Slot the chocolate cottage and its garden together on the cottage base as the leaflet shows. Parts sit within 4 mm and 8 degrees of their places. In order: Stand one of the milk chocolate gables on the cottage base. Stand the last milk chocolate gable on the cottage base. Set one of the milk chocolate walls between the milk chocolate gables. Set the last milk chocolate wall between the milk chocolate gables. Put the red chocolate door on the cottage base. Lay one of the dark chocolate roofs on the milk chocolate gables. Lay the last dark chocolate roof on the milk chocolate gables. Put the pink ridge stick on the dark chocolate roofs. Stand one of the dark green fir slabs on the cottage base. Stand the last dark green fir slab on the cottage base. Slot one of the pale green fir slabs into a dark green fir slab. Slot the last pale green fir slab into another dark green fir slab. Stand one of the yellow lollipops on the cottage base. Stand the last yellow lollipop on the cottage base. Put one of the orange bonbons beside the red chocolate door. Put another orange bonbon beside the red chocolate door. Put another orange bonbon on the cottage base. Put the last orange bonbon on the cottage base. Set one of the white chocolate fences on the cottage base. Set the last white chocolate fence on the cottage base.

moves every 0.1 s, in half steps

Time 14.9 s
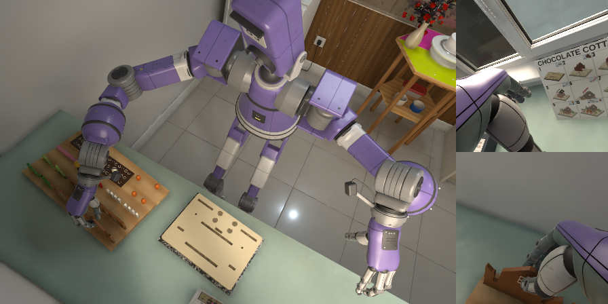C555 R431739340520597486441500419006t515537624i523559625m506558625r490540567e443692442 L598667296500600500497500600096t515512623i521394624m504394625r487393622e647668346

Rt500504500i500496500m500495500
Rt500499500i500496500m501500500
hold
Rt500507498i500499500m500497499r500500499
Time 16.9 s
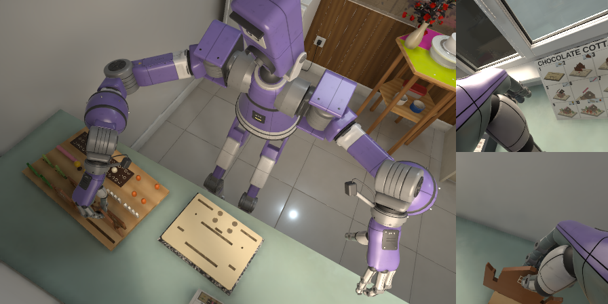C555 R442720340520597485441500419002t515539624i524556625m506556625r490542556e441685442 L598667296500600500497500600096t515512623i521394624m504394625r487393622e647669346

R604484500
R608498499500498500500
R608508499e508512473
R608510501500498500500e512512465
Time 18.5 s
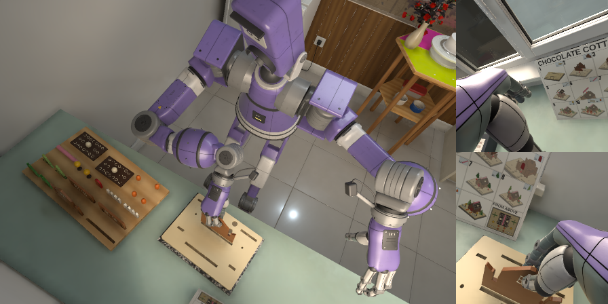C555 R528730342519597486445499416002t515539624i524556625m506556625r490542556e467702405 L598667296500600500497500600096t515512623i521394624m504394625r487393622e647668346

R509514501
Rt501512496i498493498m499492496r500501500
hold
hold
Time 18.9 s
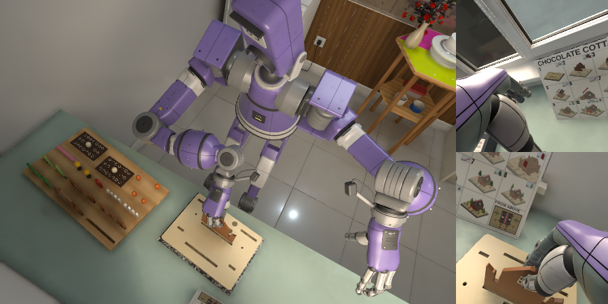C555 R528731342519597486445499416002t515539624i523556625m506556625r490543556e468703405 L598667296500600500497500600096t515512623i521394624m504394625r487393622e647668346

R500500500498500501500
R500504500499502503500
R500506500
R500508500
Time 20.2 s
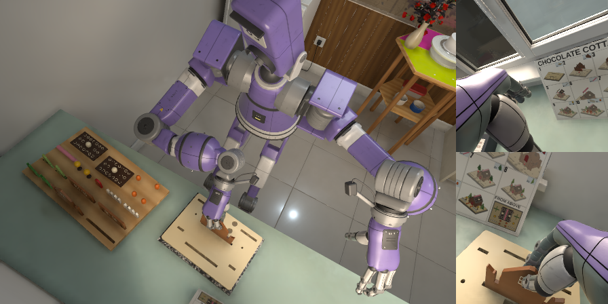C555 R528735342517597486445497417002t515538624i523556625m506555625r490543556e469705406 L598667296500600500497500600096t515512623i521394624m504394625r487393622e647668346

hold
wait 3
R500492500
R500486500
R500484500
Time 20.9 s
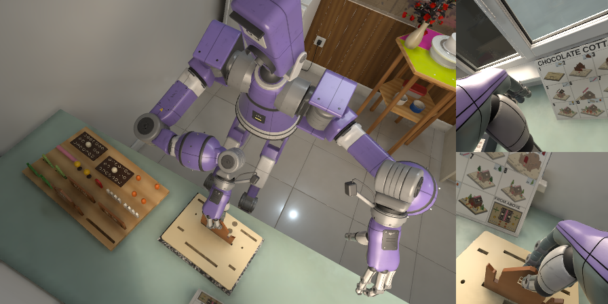C555 R528735342517597486445498417002t515538624i523556625m506555625r490543556e469704405 L598667296500600500497500600096t515512623i521394624m504394625r487393622e647668346

R500486500
R500490500
hold
hold
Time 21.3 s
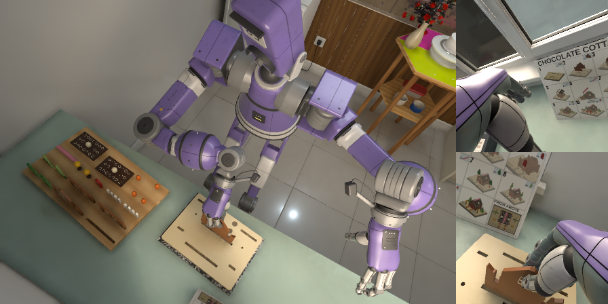C555 R528732342517597486445497417002t515538624i523556625m506555625r490543556e469704405 L598667296500600500497500600096t515512623i521394624m504394625r487393622e647668346

hold
R500502500499500498500
R500504500498498494500t500513496m500493497
R500506500498496494500
R498504501498496496500
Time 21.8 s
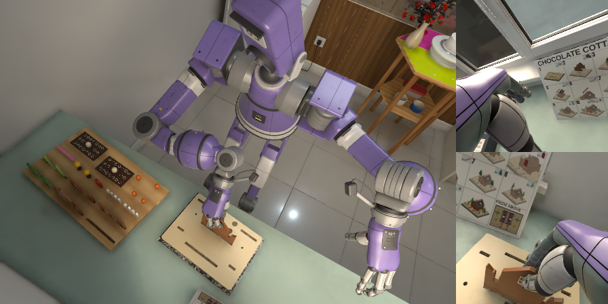C555 R528733342520597485446498416002t515538625i523556625m506556625r490543556e468705406 L598667296500600500497500600096t515512623i521394624m504394625r487393622e647668346

hold
hold
R500500500
hold
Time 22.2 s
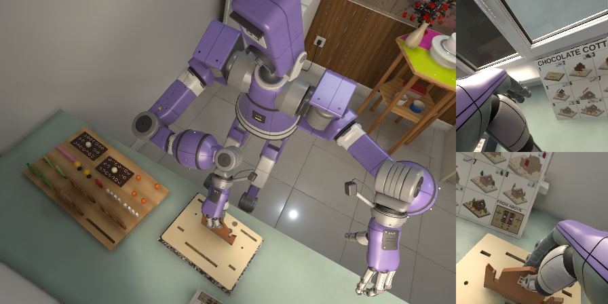C555 R528733342521597485447498415002t515538625i523556625m506556625r490543556e467705407 L598667296500600500497500600096t515512623i521394624m504394625r487393622e647668346

hold
R500502500500504500500
R500504500500506500500
R502506499
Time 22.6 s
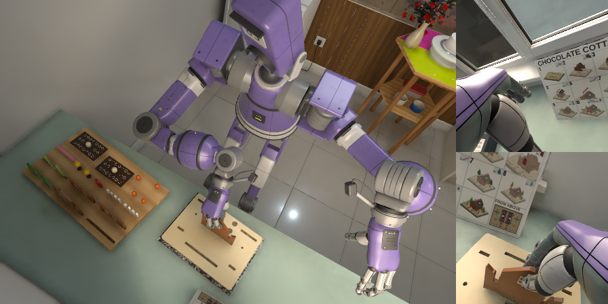C555 R528734342521597484444498417002t515538625i523556625m506556625r490543556e468705407 L598667296500600500497500600096t515512623i521394624m504394625r487393622e647668346

R500508500502502499500
R500510500
R500510500
R500510500
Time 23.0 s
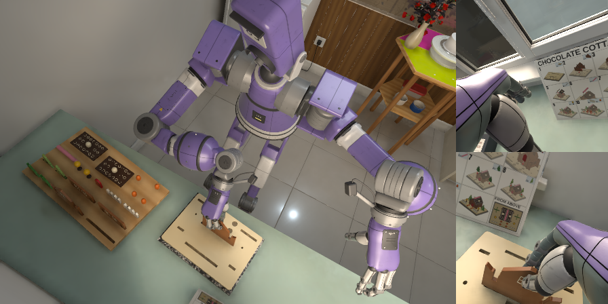C555 R528736341521597485444499417002t515538625i523556625m506556625r490543556e468706407 L598667296500600500497500600096t515512623i521394624m504394625r487393622e647668346

R500500500
hold
R500500500
hold
hold
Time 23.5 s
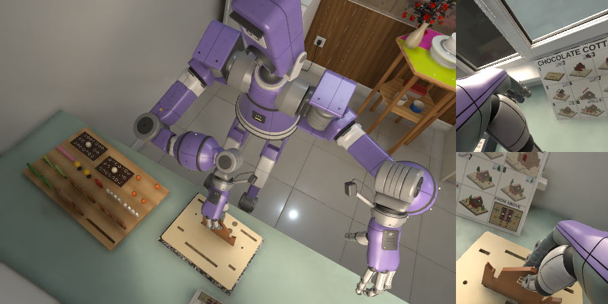C555 R528735342521597485444499417002t515538625i523556625m506556625r490543556e468706407 L598667296500600500497500600096t515512623i521394624m504394625r487393622e647668346

hold
R500492500
R500486500
R500482500
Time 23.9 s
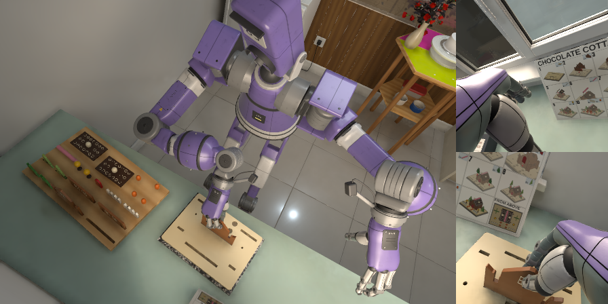C555 R528734342521597485444499417002t515538625i523556625m506556625r490543556e468706407 L598667296500600500497500600096t515512623i521394624m504394625r487393622e647668346

R500484500
hold
hold
hold
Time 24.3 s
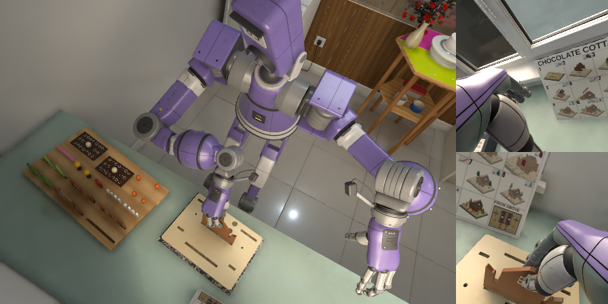C555 R528732342521597485444499417002t515538625i523556625m506556625r490543556e468705406 L598667296500600500497500600096t515512623i521394624m504394625r487393622e647668346

R499500498501500502500
R499502498502500504500
R499506498
R499508498
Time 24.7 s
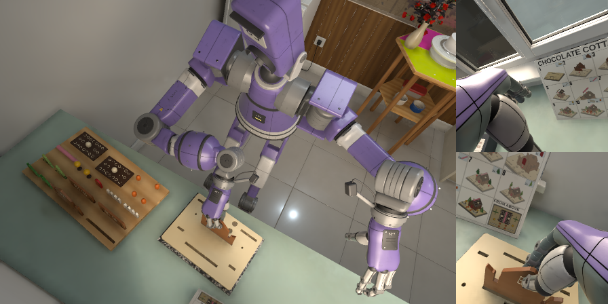C555 R528733341519597486444499417002t515538625i523556625m506556625r490543556e469705406 L598667296500600500497500600096t515512623i521394624m504394625r487393622e647668346

R500510500
R500510500
R500510500
R500508500
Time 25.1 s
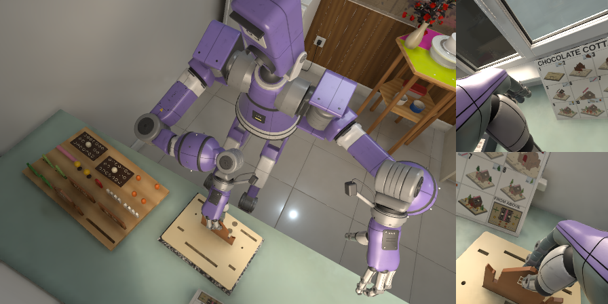C555 R528735341519597486444499417002t515538625i523556625m506556625r490543556e469706406 L598667296500600500497500600096t515512623i521394624m504394625r487393622e647668346

R500508500
R500508500
R500506500
R500500500
hold
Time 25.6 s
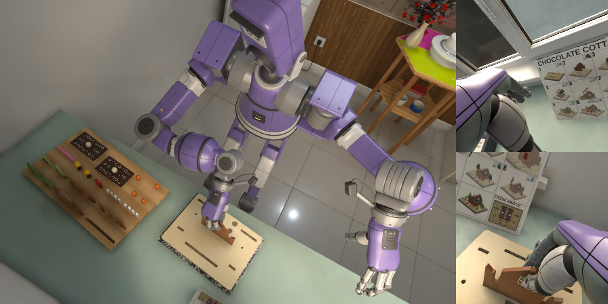C555 R528736341519597485444499417003t515538625i523556625m507556625r490543556e469707407 L598667296500600500497500600096t515512623i521394624m504394625r487393622e647668346

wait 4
Rt501512496
Rt500506498i500497499m500496498
Rt500499500i500501500m500501500
hold
Rt500499500i500502500m500502500
Rt500498500i500502500m500502500
Rt500497500i500503500m500503500
Rt500496500i500503500m500503500r500500501
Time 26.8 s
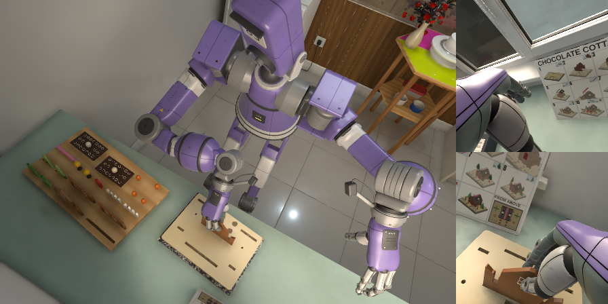C555 R528736341519597485444499417010t515534625i523560625m506559626r490543556e469707407 L598667296500600500497500600096t515512623i521394624m504394625r487393622e647668346

Rr500498505
Rr500499505
Rr500499505
R500494500t500501500r500499505
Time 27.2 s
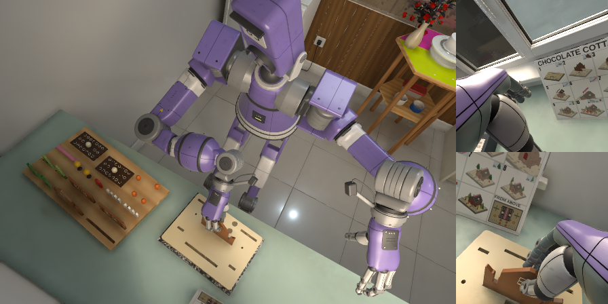C555 R528736341519597486444499417014t515532625i523561625m506561626r490541562e469707407 L598667296500600500497500600096t515512623i521394624m504394625r487393622e647668346

R500488500r500499504
R500478500r500499503
R500470500
R500472500
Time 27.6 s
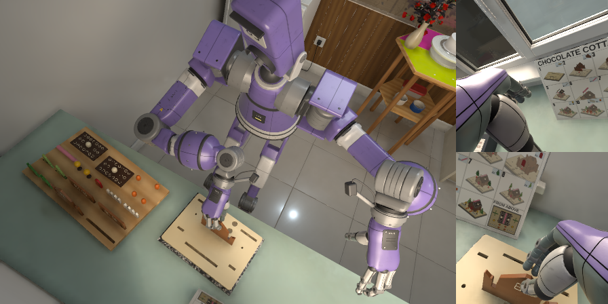C555 R528731341519597485444499417013t515533625i523561625m506561626r490540566e469705405 L598667296500600500497500600096t515512623i521394624m504394625r487393622e647668346

R500480500
R500486500
hold
hold
R498500501i500499500m500499500
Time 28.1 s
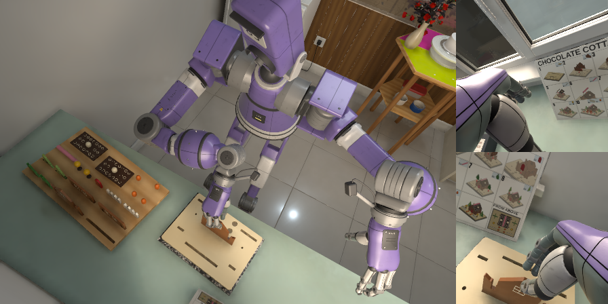C555 R528729341519597485444499417013t515533625i523561625m506561626r490540566e469704404 L598667296500600500497500600096t515512623i521394624m504394625r487393622e647668346

R490492502t500499500i500501500m500501500
R476486504501500502500
R451486507503500503500
R427490513503500503500e450480540
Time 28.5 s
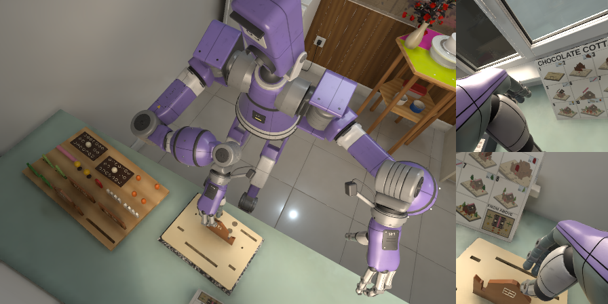C555 R522727342518597486444499417014t514532625i523562625m507562626r490540566e465702407 L598667296500600500497500600096t515512623i521394624m504394625r487393622e647668346

R409494516503502503500e441476557
R399496518504502505500e440478566
R395500519504500505500e445478572
R395502517504500505500e451478574
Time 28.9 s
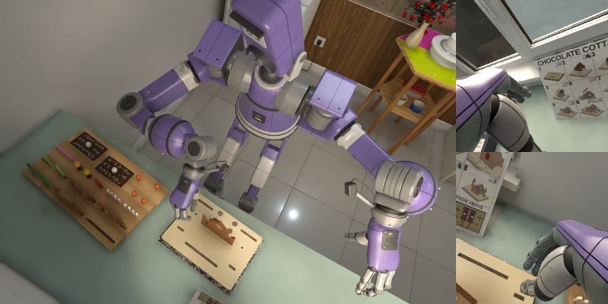C555 R501726346515598489444499417015t514532625i523562625m507562626r490540566e452697421 L598667296500600500497500600096t515512623i521394624m504394625r487393622e647668346

R397502517504502505500e458476571
R397504518e464476571
R395504517502502506500e468476569
R395502517502502506500
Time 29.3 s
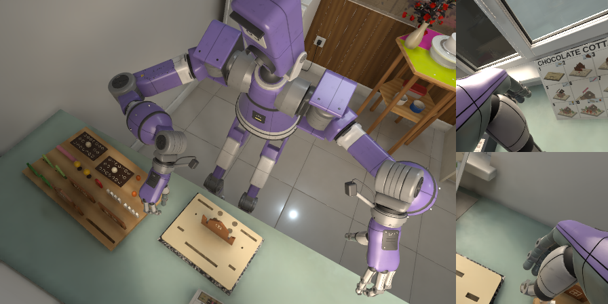C555 R478727349512599491443499418015t514532625i523562625m507562626r490540566e444692436 L598667296500600500497500600096t515512623i521394624m504394625r487393622e647669346

R395502517504500505500
R397504518504500505500
R395504519504502505500
R395502517504502505500
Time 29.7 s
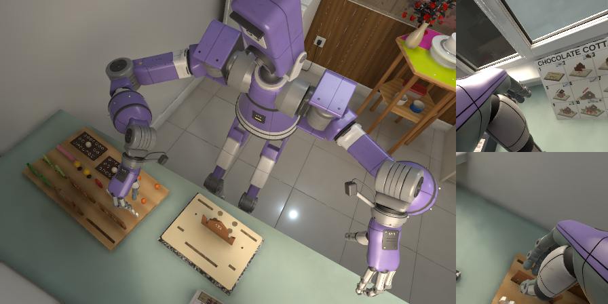C555 R455727353508599494442500418015t514532625i523562625m507562626r490540566e441688448 L598667296500600500497500600096t515512623i521394624m504394625r487393622e647669346

R395502517
R395502517502502506500e493478531
R397502518502502506500
R397502518504502505500
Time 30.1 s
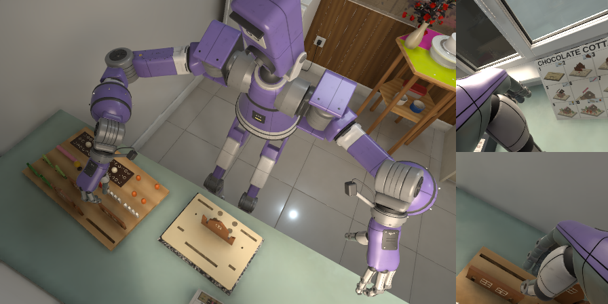C555 R432728357505600496442500419015t514532625i523562625m507562626r490540566e439683454 L598667296500600500497500600096t515512623i521394624m504394625r487393622e647669346

R395504517504500505500
R398502516502500506500
R409502516502502506500
R422502515502502506500
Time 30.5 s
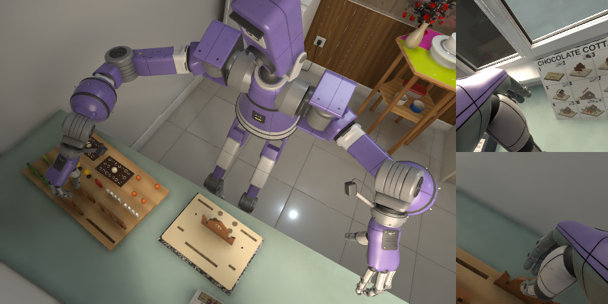C555 R410728361502600499441500419015t514532625i523562625m507562626r490540566e439683454 L598667296500600500497500600096t515512623i521394624m504394625r487393622e647669346

R442502511
R464500506501500502500
R483500501
hold
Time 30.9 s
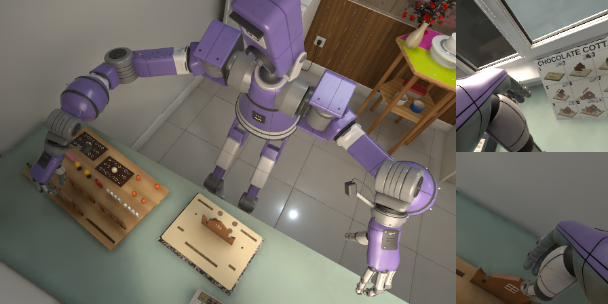C555 R401729362501600500441500419015t514532625i523562625m507562626r490540566e439683453 L598667296500600500497500600096t515512623i521394624m504394625r487393622e647669346

R500500500
hold
hold
hold
R500512500
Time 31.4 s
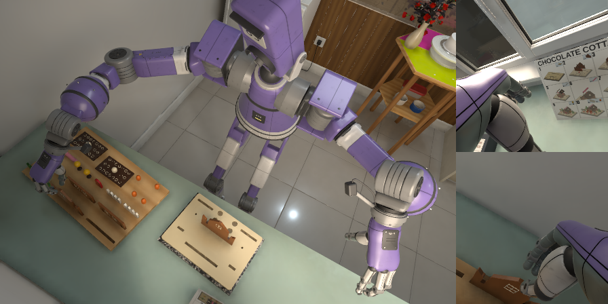C555 R401729362500600500441500419015t514532625i523562625m507562626r490540566e439683453 L598667296500600500497500600096t515512623i521394624m504394625r487393622e647669346

R500526500
R500534500
R500536500e501504497
R500532500
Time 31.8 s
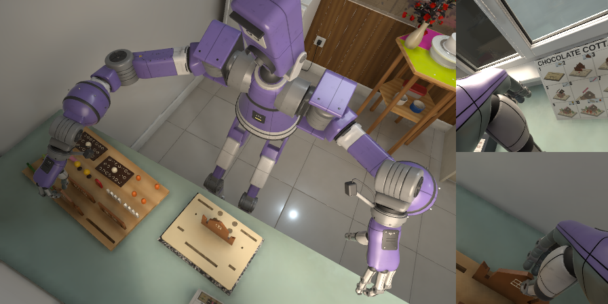C555 R401736362500600500441500419015t514532625i523562625m507562626r490540566e440684453 L598667296500600500497500600096t515512623i521394624m504394625r487393622e647668346

R500526500
R502516499501500502500
hold
hold
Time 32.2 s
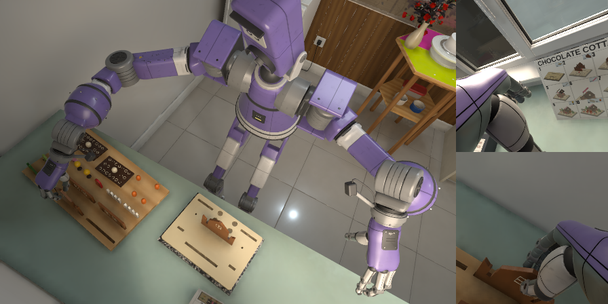C555 R401739362499600500441500419015t514532625i523562625m507562626r490540566e440685452 L598667296500600500497500600096t515512623i521394624m504394625r487393622e647668346

Rt501505500i500497500m500497500
Rt501507500i500495500m500494500
Rt500507500i500495500
Rt500507500i500495500m500494500
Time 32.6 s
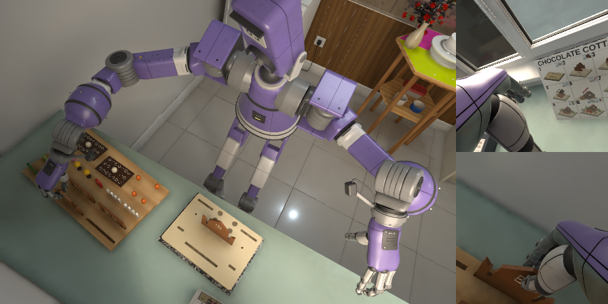C555 R401739362499600500441500419005t515538625i524557626m507557626r490540566e440685452 L598667296500600500497500600096t515512623i521394624m504394625r487393622e647668346

Rt500502499i500495500m500499499
Rt500507498i500498499m500497498
Rt501512496i499497498m499495497r500500498
Rt502517494i499495497m499493497r500500497
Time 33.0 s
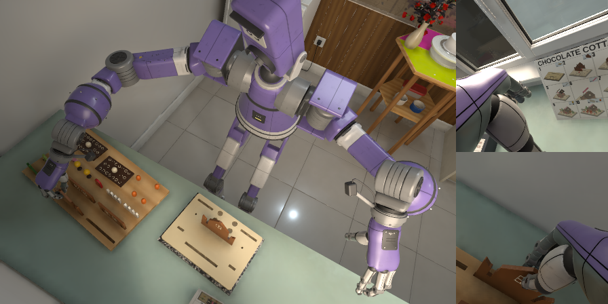C555 R401739362499600500441500419003t515539625i524557625m506557626r490540565e440685452 L598667296500600500497500600096t515512623i521394624m504394625r487393622e647668346

Ri499494498r500500497
R500490500r500500497
R500478500i498493498r500500497
R500472500r500500497
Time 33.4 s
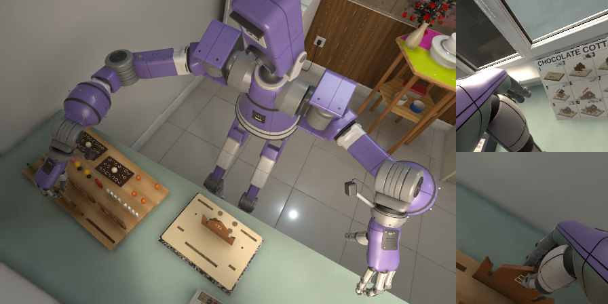C555 R401736362499600500441500419002t515540625i524557626m506557626r490540561e440684453 L598667296500600500497500600096t515512623i521394624m504394625r487393622e647668346

R500476500
R498484501t501514495r500501497
hold
hold
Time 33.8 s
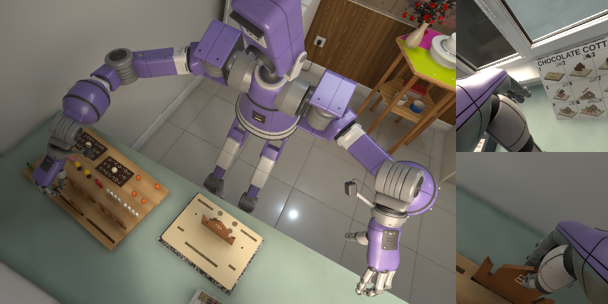C555 R401733362499600500441500419002t515540625i523557626m506557626r490541557e439683453 L598667296500600500497500600096t515512623i521394624m504394625r487393622e647668346

Rr500501499
R502496499
R502484499
R506468498r500501499
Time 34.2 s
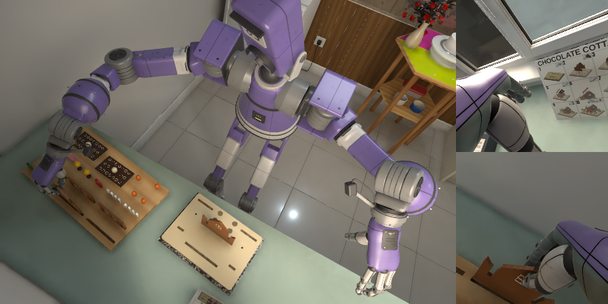C555 R401731362499600500441500419002t515540625i523557626m506557626r490542557e439683453 L598667296500600500497500600096t515512623i521394624m504394625r487393622e647668346

R519450494
R538436487
R566444477
R588464468500498500500
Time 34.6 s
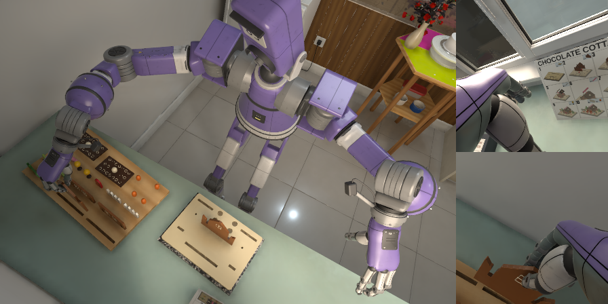C555 R412720358499600500441499419002t515540625i523557626m506557626r490543556e439680453 L598667296500600500497500600096t515512623i521394624m504394625r487393622e647668346

R598484464
R602498464e502504473
R605508466500498500500e503508471
R600510465498498501500e506514463
